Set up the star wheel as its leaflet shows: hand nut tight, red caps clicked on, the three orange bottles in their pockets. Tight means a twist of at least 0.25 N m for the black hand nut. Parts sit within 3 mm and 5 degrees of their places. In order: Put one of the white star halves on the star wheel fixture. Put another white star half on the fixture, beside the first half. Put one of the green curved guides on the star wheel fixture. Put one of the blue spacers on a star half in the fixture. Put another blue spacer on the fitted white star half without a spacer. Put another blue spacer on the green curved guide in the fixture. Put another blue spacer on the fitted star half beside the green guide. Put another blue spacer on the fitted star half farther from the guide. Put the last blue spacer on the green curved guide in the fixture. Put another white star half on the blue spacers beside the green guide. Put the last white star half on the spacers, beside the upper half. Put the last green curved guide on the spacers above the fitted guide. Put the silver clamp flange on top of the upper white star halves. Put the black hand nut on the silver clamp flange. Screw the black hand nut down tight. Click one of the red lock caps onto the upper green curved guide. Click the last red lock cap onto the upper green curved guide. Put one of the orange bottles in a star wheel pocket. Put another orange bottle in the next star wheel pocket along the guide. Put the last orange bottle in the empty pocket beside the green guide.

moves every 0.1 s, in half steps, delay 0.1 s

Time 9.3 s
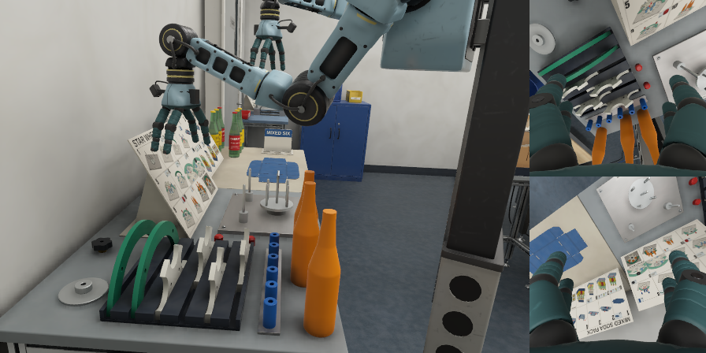C517 R499505554500600500448500415112t519434631i519566631m481566631r481434631e575461566 L451550458500600500552500585112t519566631i519434631m481434631r481566631e521520439

B504499504
hold
hold
hold
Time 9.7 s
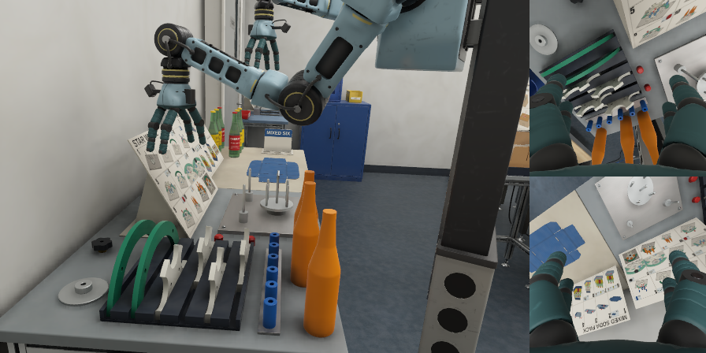C517 R496505555500600500449500414112t519434631i519566631m481566631r481434631e571461567 L449550458500600500551500586112t519566631i519434631m481434631r481566631e520520440

hold
hold
hold
hold
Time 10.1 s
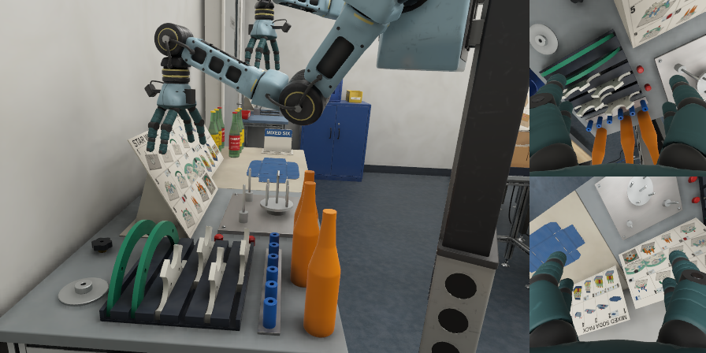C517 R496505554500600500449500414112t519434631i519566631m481566631r481434631e571461567 L449550458500600500551500586112t519566631i519434631m481434631r481566631e519520440

hold
hold
L498496496501506502500
L489490494501516506500
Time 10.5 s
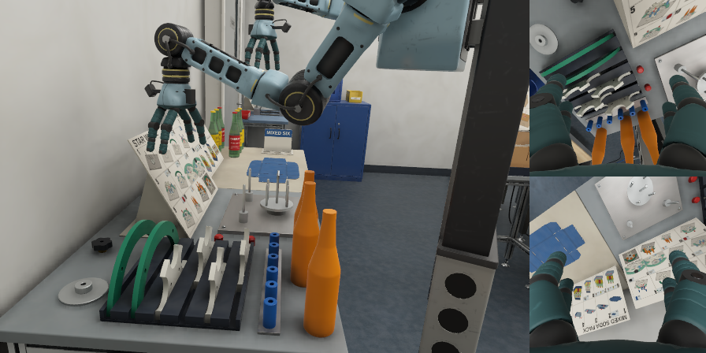C517 R496505554500600500449500414112t519434631i519566631m481566631r481434631e571461567 L449550458500600500551500586112t519566631i519434631m481434631r481566631e520520440

L477480493500534513500
L465468490499554522500e477508464
L457458489498576529500e469512448
L454450491494598534500e465514433
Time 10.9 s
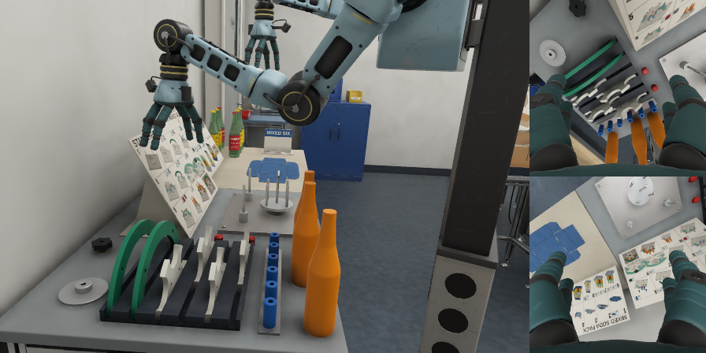C517 R496505555500600500449500414112t519434631i519566631m481566631r481434631e571461567 L446547457494600500564504577112t519566631i519434631m481434631r481566631e518521437

L455444494484620538500e460512424
L463444502475638540500e458508409
L477450506465656543500e459504396
L496464511454670539500e460500384
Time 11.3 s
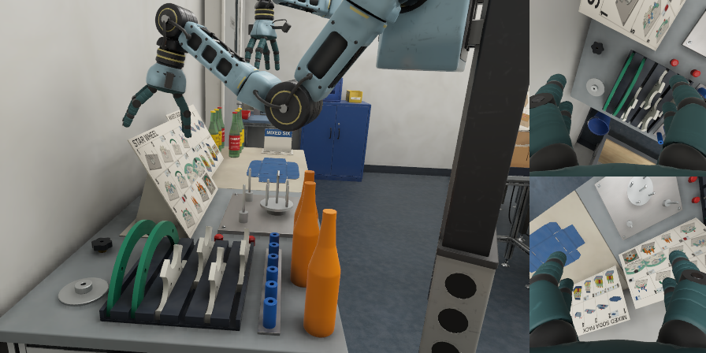C517 R496505554500600500449500414112t519434631i519566631m481566631r481434631e571461567 L438539456475597502594524525112t519566631i519434631m481434631r481566631e512523425

L517482512444682537500e464492374
L540504510435688532500e467482367
L562528505428692526500e472470363
L585552494426692516500e477460363
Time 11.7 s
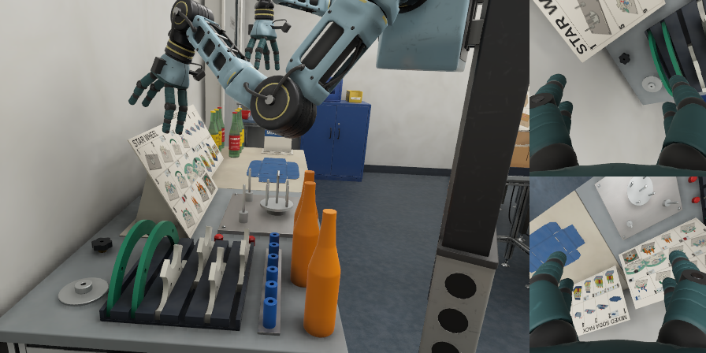C517 R496505554500600500449500414112t519434631i519566631m481566631r481434631e571461567 L438534459459591508562535430112t519566631i519434631m481434631r481566631e507522405

L605574480426690508500e483450367
L622586464430682497500e489440375
L636592446437670487500e494434386
L640590431446656479500e498432400
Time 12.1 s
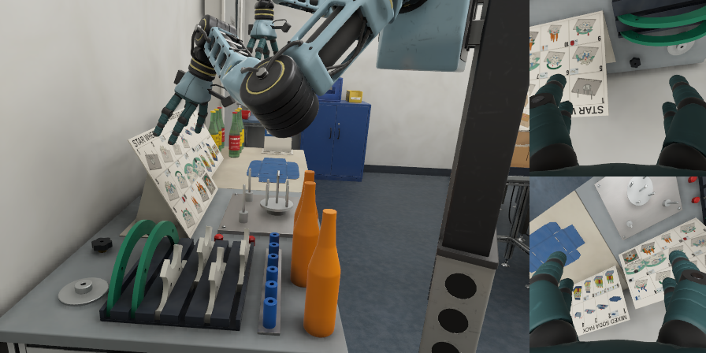C517 R496505554500600500449500414112t519434631i519566631m481566631r481434631e571461567 L453545457463592512463497407112t519566631i519434631m481434631r481566631e504515383

L639582420454638473500e500432414
L630570418463618468500e500436429
L616554422471598470500e501442445
L595540434478576472500e501454460
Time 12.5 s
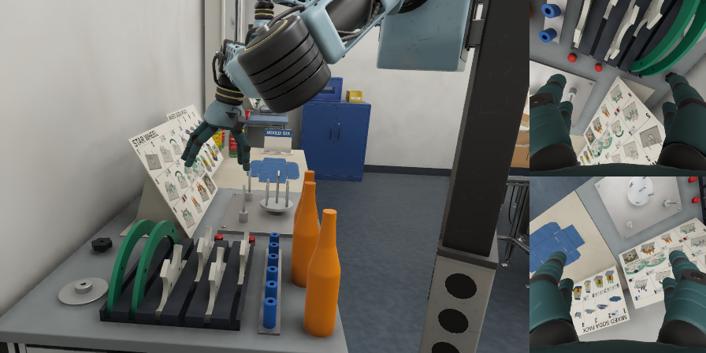C517 R496505554500600500449500414112t519434631i519566631m481566631r481434631e571461567 L475559445483598507407487467112t519566631i519434631m481434631r481566631e504504367

L571526449485554478500
L547514467492532484500
hold
L510502493
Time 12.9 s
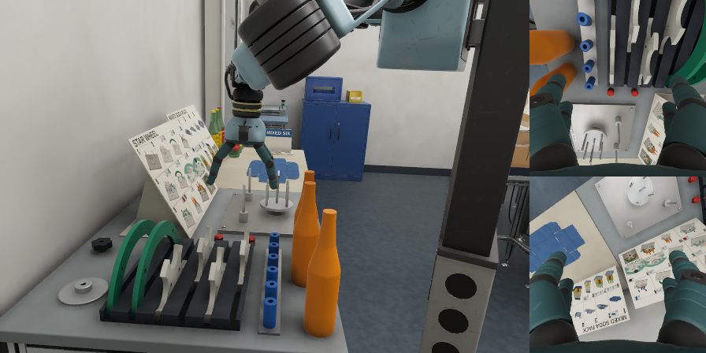C517 R496505554500600500449500414112t519434631i519566631m481566631r481434631e571461567 L489564436498600500400498503112t519566631i519434631m481434631r481566631e505498361

L504500498499502498500
hold
hold
hold
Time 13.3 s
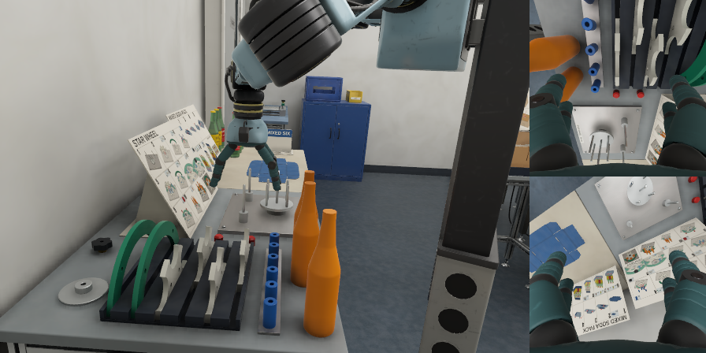C517 R496505554500600500449500414112t519434631i519566631m481566631r481434631e571461567 L490564435500600500400500506112t519566631i519434631m481434631r481566631e505497361

hold
hold
L504498498
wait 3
R502502499 L503500501
R502512499e497514499 L503512501e497514503
R504530498e497530499 L502528499e497532503
R504548500e497548499 L502548499e499550503
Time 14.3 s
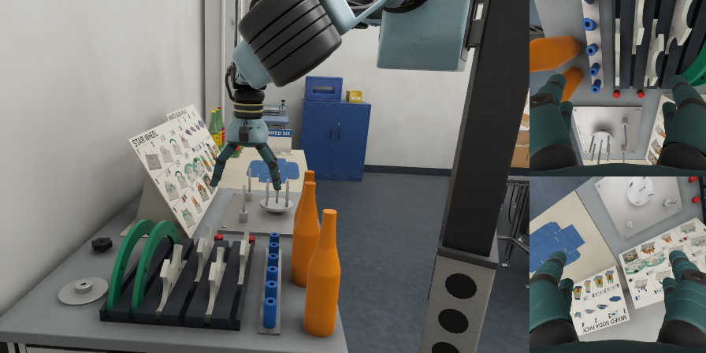C517 R496506554500600500449500414112t519434631i519566631m481566631r481434631e571462567 L490565435500600500400500506112t519566631i519434631m481434631r481566631e505497361

R503560501e497558499 L502560499e501560502
R503566501e497562499 L502566499e502564504
R502564499e497562499 L504564498e500562504
R504552498e497556499 L504552500e498558501
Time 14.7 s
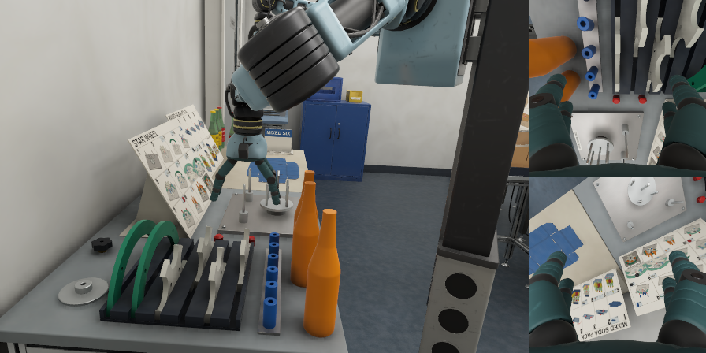C517 R496515554500600500449500414112t519434631i519566631m481566631r481434631e571470567 L490574435500600500400500506112t519566631i519434631m481434631r481566631e505506361

R504532498e497542497 L504532500e497544503
hold
L502504499
hold
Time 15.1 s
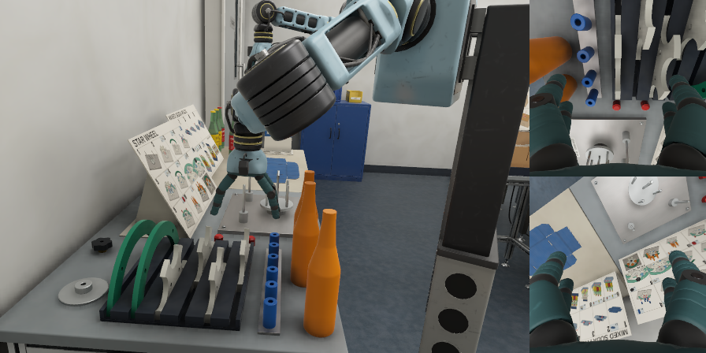C517 R496522554500600500449500414112t519434631i519566631m481566631r481434631e571478567 L490580435500600500400500506112t519566631i519434631m481434631r481566631e504513361

hold
L502514499t500492500i500508500m500508500r500492500
L502530499t500488500i500512500m500512500r500488500
L502542499t500488500i500512500m500512500r500488500
L502542499500498500500t500489500i500511500m500511500r500489500
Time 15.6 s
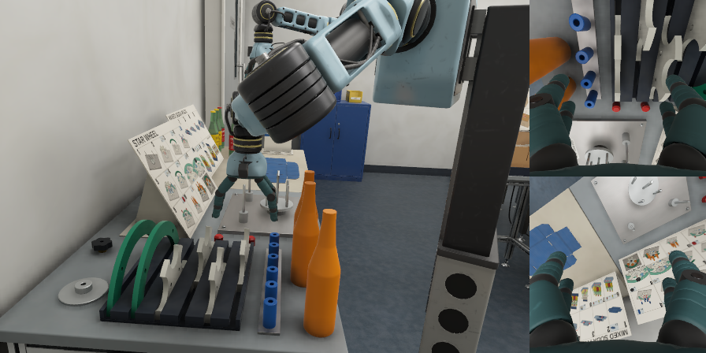C517 R496522554500600500449500414112t519434631i519566631m481566631r481434631e571478567 L490583435500600500400500506103t519559631i519440631m481440632r481560632e505514361

L501530497t500489500i500511500m500511500r500489500
Lt500489500i500511500m500511500r500489500
Lt500489500i500511500m500511500r500489500
Lt500489500i500511500m500511500r500489500
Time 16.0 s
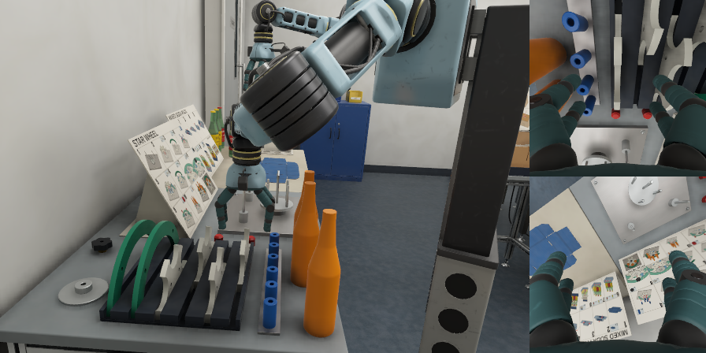C517 R496522554500600500449500414112t519434631i519566631m481566631r481434631e571478567 L490588435500600500400500505077t519546631i519453631m481453631r481547631e506516362

Lt500489500i500511500m500511500r500489500
Lt500488500i500511500m500511500r500489500
Lt500488500i500512500m500512500r500488500
Lt500490500i500512500m500512500r500488500
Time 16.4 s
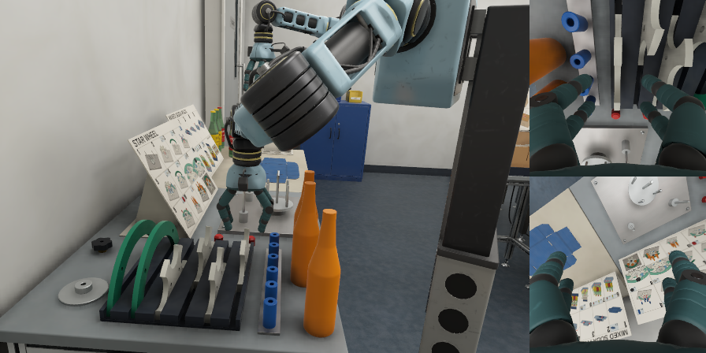C517 R496522554500600500449500414112t519434631i519566631m481566631r481434631e571478567 L490588435500600500400500505052t519533631i519465632m481465632r481535632e506516362

Li500507500m500506500r500493500
Li500506499m500506499r500494499
Lt500496499i500505499m500505499r500495499
Lt500493498i500511497m500511497r500489497
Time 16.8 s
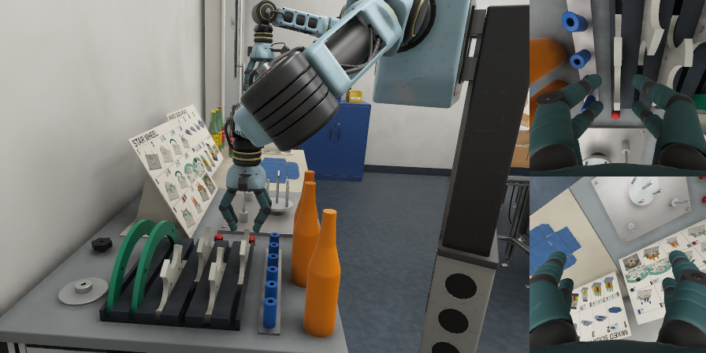C517 R496522554500600500449500414112t519434631i519566631m481566631r481434631e571478567 L490588435500600500400500505032t519523631i519475631m481474632r481525631e506516362

Lt500500499i500502500m500502500r500498500
Lt500502500
hold
hold
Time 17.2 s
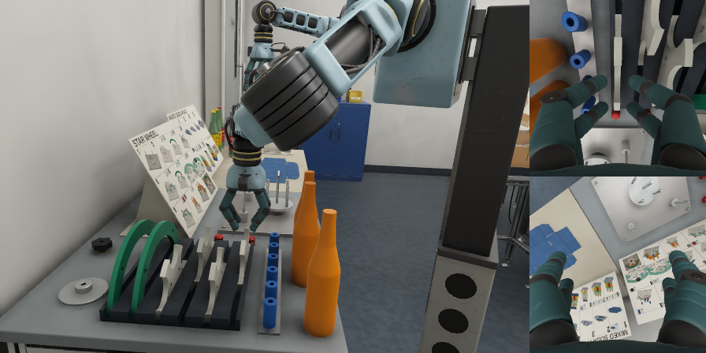C517 R496522554500600500449500414112t519434631i519566631m481566631r481434631e571478567 L490588435500600500400500505024t519520630i519480630m481480630r481520630e506516362

hold
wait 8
L504510498
L503522497
L503542497498502501500
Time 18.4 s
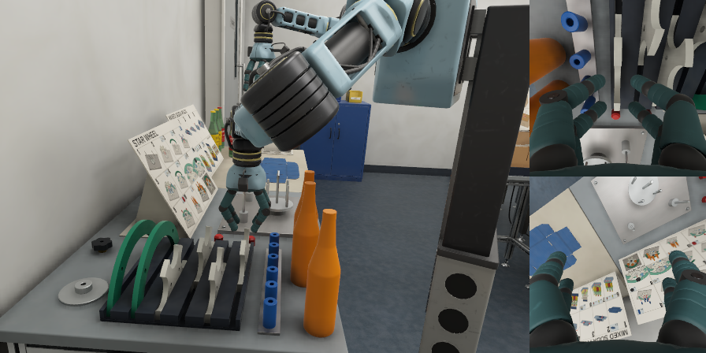C517 R496522554500600500449500414112t519434631i519566631m481566631r481434631e571478567 L490589435500600500400500505027t519522631i519478631m481478631r481522631e506516362

L503554497
L502564499
L504564498500500500500t500496500i500505500m500505500r500495500
L502556499
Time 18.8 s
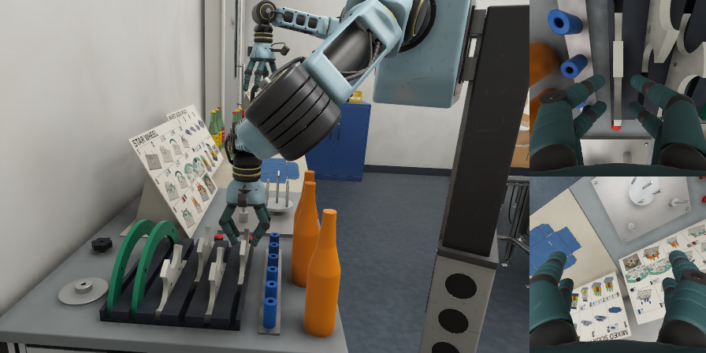C517 R496522554500600500449500414112t519434631i519566631m481566631r481434631e571478567 L490598434500600499400500506027t519522631i519478631m481478631r481522631e507520364

L504544498
L502526499t500496500i500505500m500505500r500495500
Lt500496500i500505500m500505500r500495500
Li500505500m500505500r500495500
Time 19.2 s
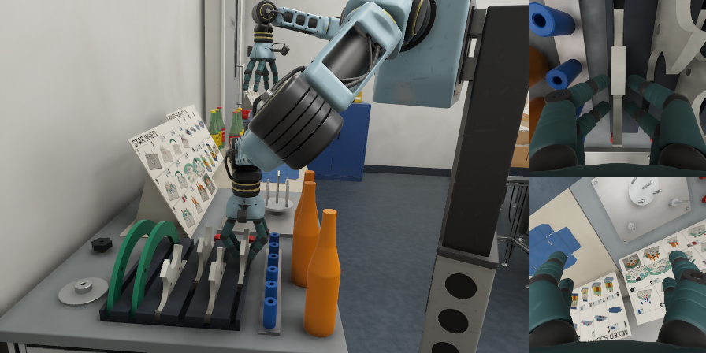C517 R496522554500600500449500414112t519434631i519566631m481566631r481434631e571478567 L490605434500600499400500506016t519517631i519484631m481484631r481516631e508523365

Lt500496500i500505500m500505500r500495500
L502500499t500496500i500505500m500505500r500495500
Li500505500m500505500r500498500
Lt500496501i500500499m500500499r500500499
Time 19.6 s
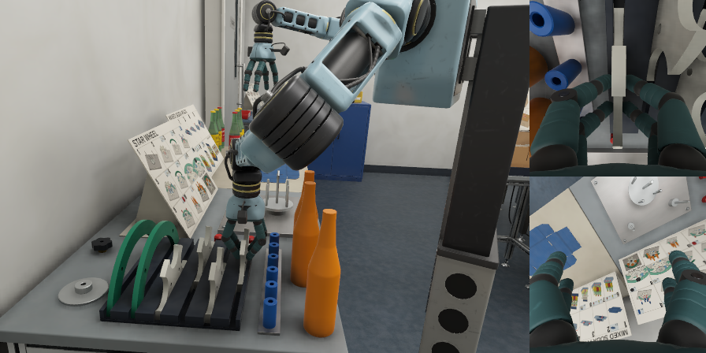C517 R496522554500600500449500414112t519434631i519566631m481566631r481434631e571478567 L490605434500600499400500506007t519512631i519489632m481489632r481512632e508523365

Lt500492496i500514493m500514493r500485493
L502494499t500483491i500528483m500528483r500470483
L502482499t500476484i500538473m500538473r500462473
L502458499t500477486m500537474r500464474
L503432501i500536474
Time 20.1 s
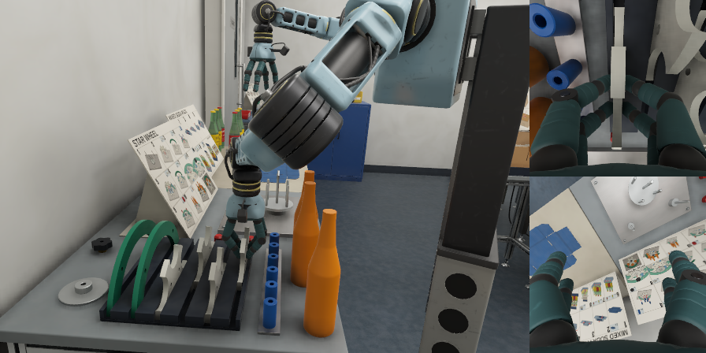C517 R496522554500600500449500414112t519434631i519566631m481566631r481434631e571478567 L490604434500600499400500506003t519510630i519490630m481490630r481510630e508523365

R503500497500498500500 L501412502501498497500t500478487m500536474
R502504490500492500500 L501406502501494493500
R500510476500482500500 L500410500504486485500
R497516460500470500500 L500418500505478478500
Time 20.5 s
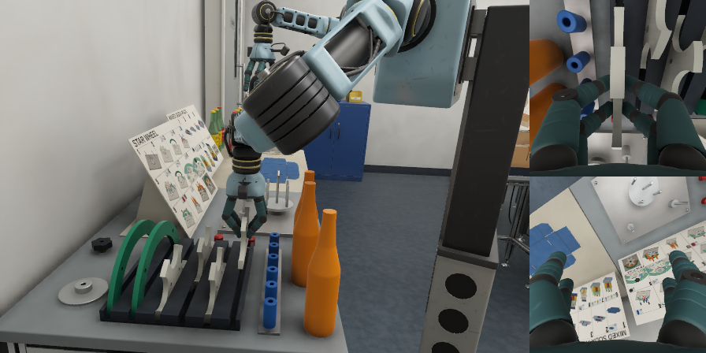C517 R496522553500600500451500413112t519434631i519566631m481566631r481434631e571478567 L490591435502600500400502504003t519510629i519490630m481490630r481510630e506518362

R495522445500462500500 L498426501508472470500
R495524436500454500500 L499430503508468465500
R494526434500452500500 L499432503510466465500
R495526432500450500500 L499434503509466463500
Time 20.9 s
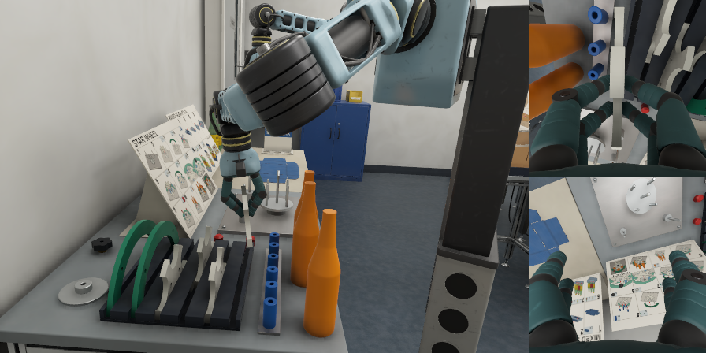C517 R495526545500600500471500404112t519434631i519566631m481566631r481434631e569479566 L490579435517598506402518489003t519510629i519490630m481490630r481510630e504512360

R495528432500452500500 L498436501509466463500
R495528432498450501500 L499436503511466462500
R494528434498450501500 L499436503512466464500
R493528433498450501500 L499434503512466464500
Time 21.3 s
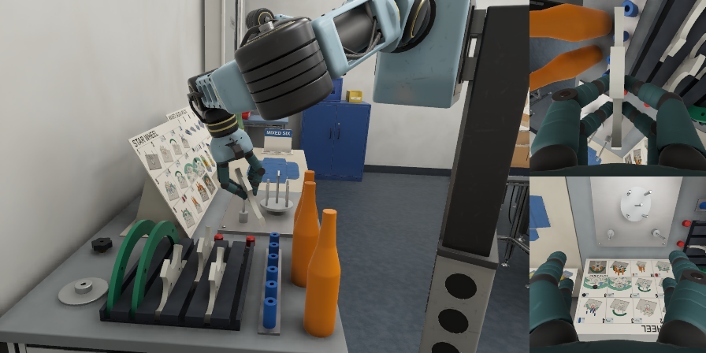C517 R493530534501600500499500400112t519434631i519566631m481566631r481434631e565481563 L490568435535592516412538472003t519510629i519490630m481490630r481510630e503507358

R496528434498452501500 L499436503510466465500
R495528432501452502500 L500436504510466465500
R496526434501452502500 L501446511513466465500
R494526434501450502500 L500456520516466468500
